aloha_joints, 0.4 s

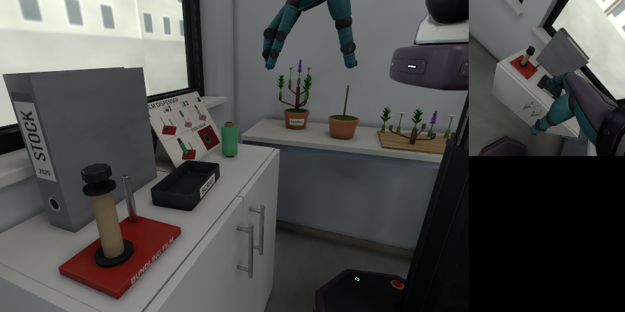R joints -37 18 18 119 115 -39 -75, 381 293 335, 0 0 -100, 100 0 0, 96, tips 15 -12 123, 21 106 124, 4 106 125, -13 107 122, -28 104 102. Torso joints 847. Base. Camera 410 729 344, 19 -91 -36, -98 -20 -1
[-0.654, 0.317, 0.314, 2.077, 2.009, -0.675, -1.314, 1.00, 0.015, -0.012, 0.123, 0.021, 0.106, 0.124, 0.004, 0.106, 0.125, -0.013, 0.107, 0.122, -0.028, 0.104, 0.102, 0.847, 0.000, 0.000, 0.000]

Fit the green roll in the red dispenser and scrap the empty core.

[-0.656, 0.319, 0.315, 2.073, 2.011, -0.679, -1.314, 1.00, 0.015, -0.012, 0.123, 0.021, 0.106, 0.124, 0.004, 0.106, 0.125, -0.013, 0.107, 0.122, -0.028, 0.104, 0.102, 0.847, 0.021, 0.048, 0.000]
